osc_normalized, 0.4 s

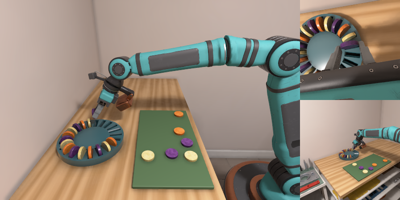R 947 -110 84, 53 3 -85, 6 -100 0, 43. Base. Camera 757 516 455, -5 -89 -45, -100 5 1

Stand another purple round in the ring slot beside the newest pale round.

[0.005, -0.005, -0.081, -0.007, -0.096, 0.000, 0.29, 0.000, 0.000, 0.000]
